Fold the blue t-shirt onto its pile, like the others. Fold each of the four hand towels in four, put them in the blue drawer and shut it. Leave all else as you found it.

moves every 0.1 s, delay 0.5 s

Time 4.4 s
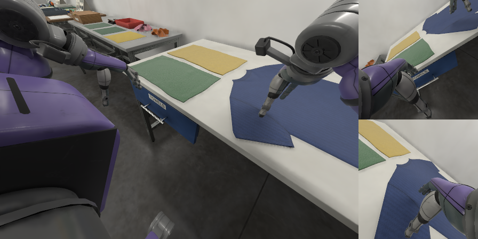C548 R567559319500600500565500576096t515488623i521606624m504606625r487607622e593532241 L456558330500600500435500424096t515512623i521394624m504394625r487393622e393561285 E540548

hold
E492499
E471498
E440496
E407494
E379492
E358491
E347490
E347490
E358491
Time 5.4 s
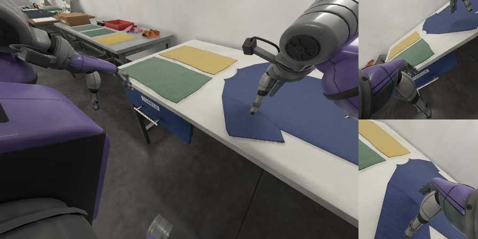C548 R558559326500600500557500582096t515488623i521606624m504606625r487607622e592532250 L447558325500600500443500418096t515512623i521394624m504394625r487393622e388561275 E535547

E379492
E409494
E445496
hold
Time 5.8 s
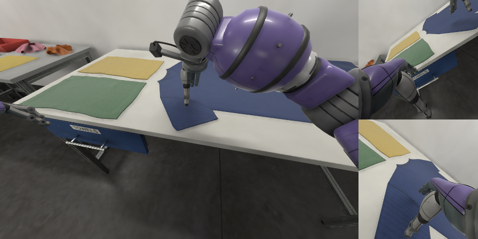C546 R499559341500600500505500600096t515488623i521606624m504606625r487607622e568533295 L405558281500600500495500400096t515512623i521394624m504394625r487393622e382561208 E503545

hold
hold
hold
hold
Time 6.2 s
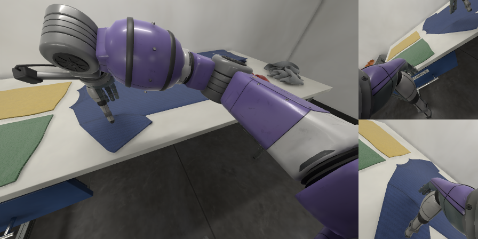C544 R438560322500600500449500586096t515488623i521606624m504606625r487607622e520533321 L393559220500600500551500414096t515512623i521394624m504394625r487393622e414562146 E469543

hold
R520496504
R539491507
R549489509
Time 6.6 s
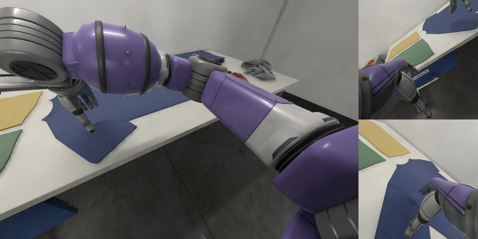C543 R432560318500600500444500583096t515488623i521606624m504606625r487607622e515534322 L393559213500600500556500417096t515512623i521394624m504394625r487393622e419562141 E466543

R549489509e547489511
R549489509e551487509
R548489509
R549489509
R548490509
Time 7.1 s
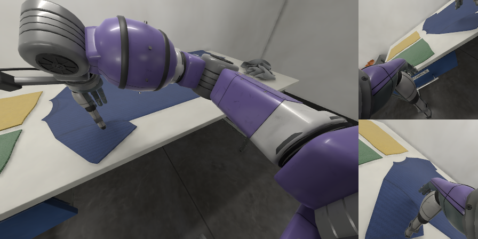C543 R443558319500600500444499583096t515488623i521606624m504606625r487607622e522533324 L393559213500600500556500417096t515512623i521394624m504394625r487393622e419562141 E466543

R549490509
R549489509
R549489509
R548490508
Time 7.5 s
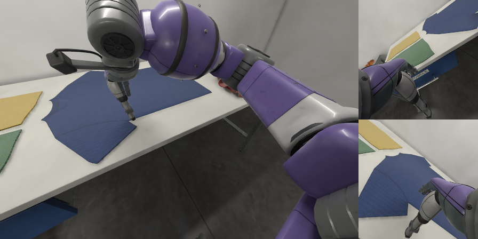C543 R466552324499600500444499583096t515488623i521606624m504606625r487607622e547529328 L393559213500600500556500417096t515512623i521394624m504394625r487393622e419562141 E466543

R547494505
R547498502
R547500500
R547500500
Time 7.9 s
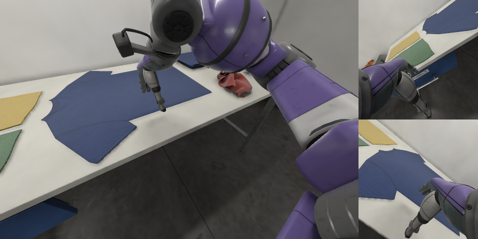C543 R487548327499600500444499583096t515488623i521606624m504606625r487607622e569529324 L393559213500600500556500417096t515512623i521394624m504394625r487393622e419562141 E466543

R547499500
R547500499
R548500499
R548500500
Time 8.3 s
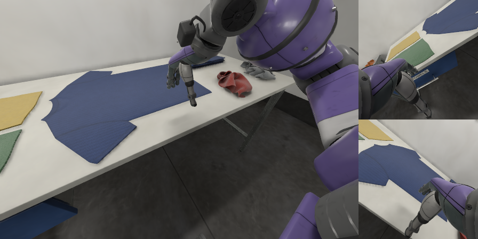C543 R507547328500600500444499583096t515488623i521606624m504606625r487607622e590528313 L393559213500600500556500417096t515512623i521394624m504394625r487393622e419562141 E466543

R547500500e528499448
R547500500e523502449
R547499500e517502452
R545500499e512503457
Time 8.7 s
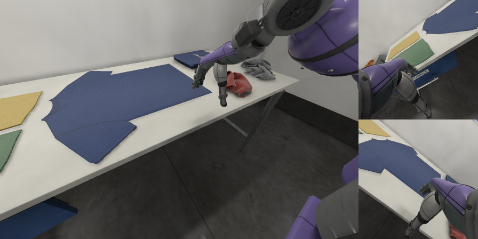C543 R527547328500600500444500583096t515488623i521606624m504606625r487607622e610526293 L393559213500600500556500417096t515512623i521394624m504394625r487393622e419562141 E466543

R528500499e506503475
R510500500
hold
hold
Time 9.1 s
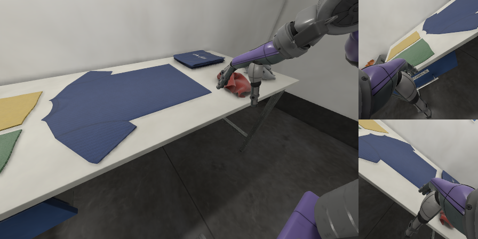C543 R547547328500600500444500583096t515488623i521606624m504606625r487607622e621526271 L393559213500600500556500417096t515512623i521394624m504394625r487393622e419562141 E466543

hold
R500497500e500493498 L500497500
R500493500e501484495 L500493500e499495501
R500488500e501477494 L500488499e499490501
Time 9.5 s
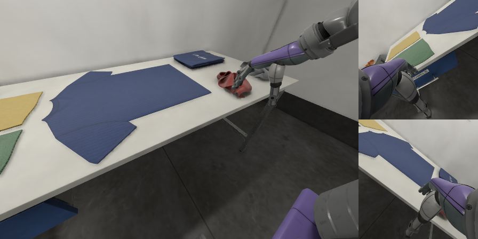C543 R555547328500600500444500583096t515488623i521606624m504606625r487607622e622527264 L393560213500600500556500417096t515512623i521394624m504394625r487393622e419562141 E466543

R500484499e502473494 L500484500e500485500
R500481499e502470495 L500481500e500481499
R500476500e502467496 L500476500e499477499
R500473500e501468498 L500473500e497475500
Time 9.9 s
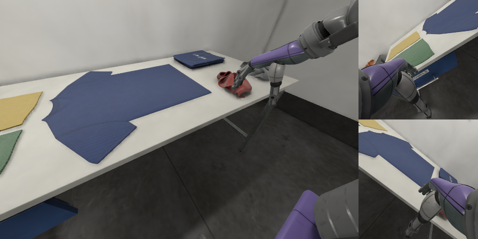C543 R555546328500600500444500583096t515488623i521606624m504606625r487607622e622525264 L393559213500600500556500417096t515512623i521394624m504394625r487393622e419562141 E466543

R500471500e501469499 L500471500e495474501
R500473501e501471499 L500473500501500500500e497476500
R500477500e501475499 L500478500e499479499
R500481500e501479499 L500482500e499482500
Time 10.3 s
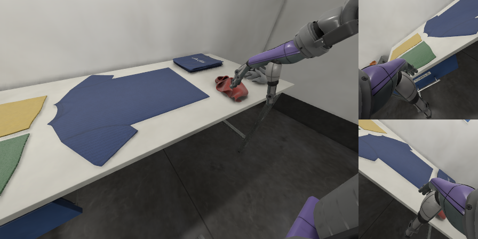C543 R553547330500600500444500583096t515488623i521606624m504606625r487607622e621521264 L392559215500600500556500417096t515512623i521394624m504394625r487393622e417563143 E466543

R500482500e501481499 L500482500e499482501
R500480500e501479500 L500479500e498480501
R500480500e501479499 L500479500e498480500
R500482500e501480499 L500482500e499482500
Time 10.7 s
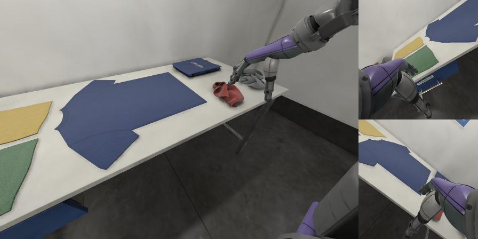C543 R552544332500600500444500583096t515488623i521606624m504606625r487607622e621519265 L391557217500600501556501417096t515512623i521394624m504394625r487393622e414563145 E466543

R500482500e501481499 L500483500e499483500
R500483500501500500500e501482499 L500483500e500483501
R500481500e501480500 L500480500e499481501
R500480500e501479500 L500480500e500480500
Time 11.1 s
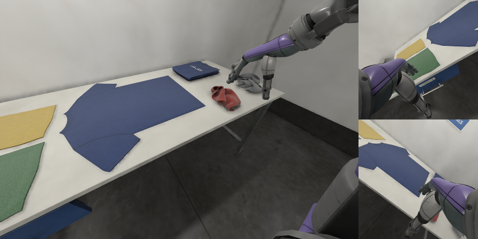C543 R551544333500600500444500583096t515488623i521606624m504606625r487607622e620517267 L390556218500600501556501417096t515512623i521394624m504394625r487393622e412561147 E466543

R500478500e501477500 L500478500500500501500e499479500
R500478500e501477500 L500478500e499479500
R500479500e501478500 L500479500e499480500
R500479500500500501500e501479500 L500480500e500480500
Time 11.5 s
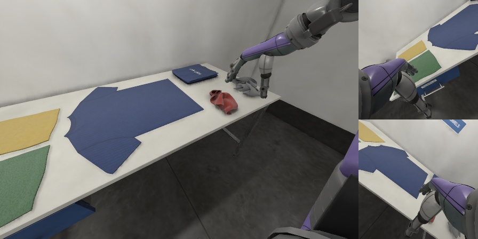C543 R550544334500600501444499583096t515488623i521606624m504606625r487607622e619517268 L389557220500600501556501417096t515512623i521394624m504394625r487393622e411563148 E466543

R500480500e502478500 L500480500e500480500
R500479500e502477500 L500478500e501478499
R500478500e502475501 L500477500e501477499
R500478500e502474501 L500478500e501477499
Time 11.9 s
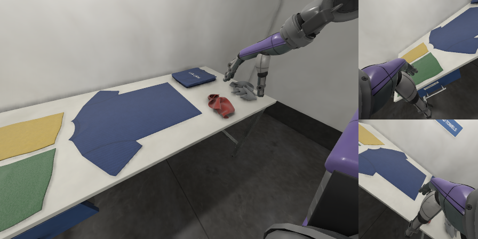C543 R549544336500600501444499583096t515488623i521606624m504606625r487607622e618516270 L387556222499600501556501417096t515512623i521394624m504394625r487393622e409562150 E466543

R500477500e502473500 L500477500e501476498
R500481500e502475501 L500481500e502478498
R500484500e503476501 L500484500e504480497
R500490501500500499500e502479501 L500490500e505485497
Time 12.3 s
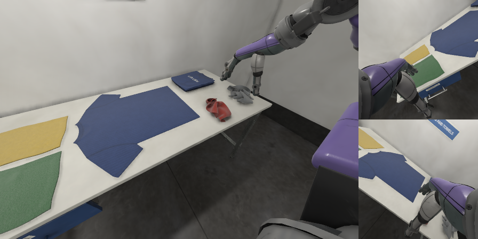C543 R547545339499600501444499583096t515488623i521606624m504606625r487607622e617516273 L385558224499600501556501417096t515512623i521394624m504394625r487393622e408563153 E466543

R499495501e500485501 L500495501499500499500e502491499
R499500501e499493501 L500500501
R500499500500500500500 L500500500
hold
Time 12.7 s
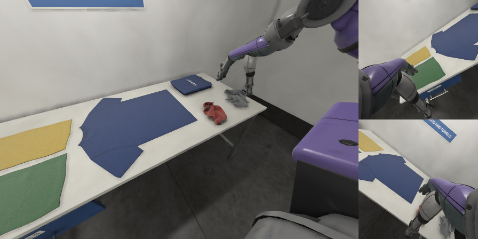C543 R544547343499600501444499583096t515488623i521606624m504606625r487607622e615516277 L383560229499600501556501417096t515512623i521394624m504394625r487393622e406564156 E466543

hold
hold
hold
B500496499
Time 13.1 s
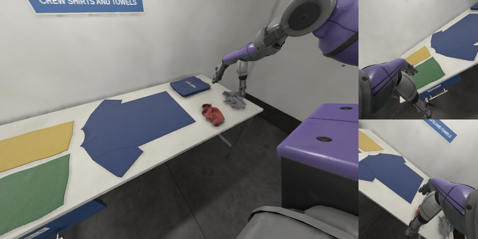C543 R543550345501600500444500583096t515488623i521606624m504606625r487607622e614516280 L381563230500600500556499417096t515512623i521394624m504394625r487393622e405565157 E466543

B500491498
B500485497
B500479496
B499474495
B499470494
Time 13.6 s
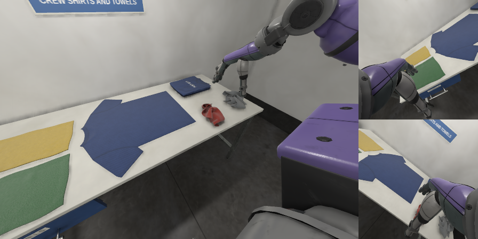C543 R543550345500600500444500583096t515488623i521606624m504606625r487607622e614515279 L382563230500600500556500417096t515512623i521394624m504394625r487393622e406565157 E466543

B499468494
B499465493
B499464493
R500500500 B500463493
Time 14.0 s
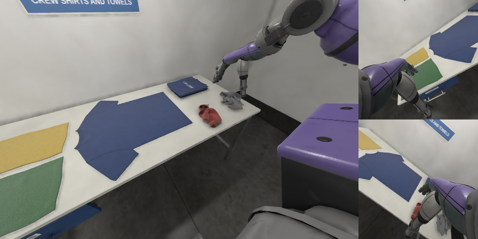C543 R543550345501600500444500583096t515488623i521606624m504606625r487607622e615515279 L382563230500600500556500417096t515512623i521394624m504394625r487393622e406565157 E466543

B500465493
B499466493
B499470494
B499473495
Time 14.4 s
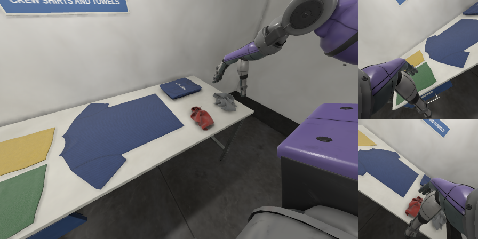C543 R543550345500600500444500583096t515488623i521606624m504606625r487607622e614515279 L382563230500600500556500417096t515512623i521394624m504394625r487393622e406565158 E466543

B500477495
L499500500 B500482496
B500487497
B500493499
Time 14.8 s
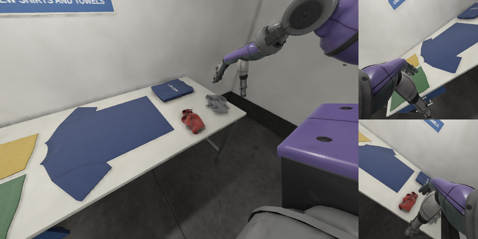C543 R543550345500600500444500583096t515488623i521606624m504606625r487607622e614515279 L381562230500600500556500417096t515512623i521394624m504394625r487393622e405565157 E466543

hold
hold
hold
hold
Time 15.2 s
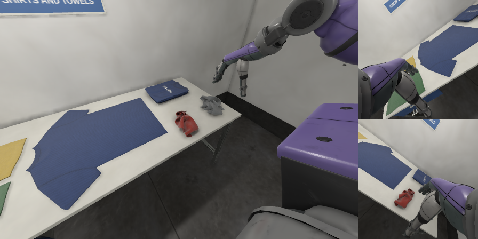C543 R543550345500600500444500583096t515488623i521606624m504606625r487607622e614515279 L381562230500600500556500417096t515512623i521394624m504394625r487393622e405565157 E466543

hold
hold
hold
hold
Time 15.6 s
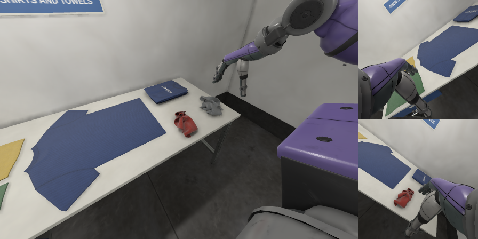C543 R543550345500600500444500583096t515488623i521606624m504606625r487607622e614515279 L382562230500600500556500417096t515512623i521394624m504394625r487393622e406565158 E466543

R497500500499500501500
R491501499497500505500
R482503497494500510500
R472503495491501514500
R462502493488502519500
R454500490483503524500
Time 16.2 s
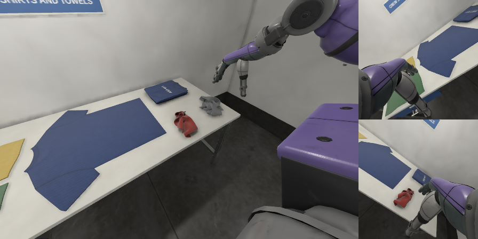C543 R543550345500600500444500583096t515488623i521606624m504606625r487607622e614516280 L382562230500600500556500417096t515512623i521394624m504394625r487393622e405565157 E466543

R448496488478503527500
R443491487472505531500
R440486487466507533500
R441480490461509534500
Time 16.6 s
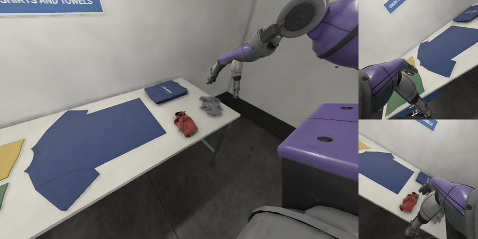C543 R533551343484598490445500583096t515488623i521606624m504606625r487607622e613519285 L382562230500600500556500417096t515512623i521394624m504394625r487393622e405565158 E466543

R443475495454510534500
R447472502447511534500
R450474512440512532500
R454480523433513529500
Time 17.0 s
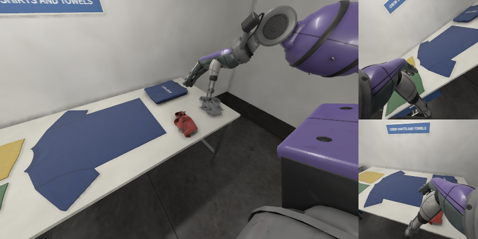C543 R508547337445574460449508585096t515488623i521606624m504606625r487607622e608525296 L382562230500600500556500417096t515512623i521394624m504394625r487393622e405565157 E466543

R459486536427514528500
R472486549428515526500
R486483559430516525500
R497483562433516525500
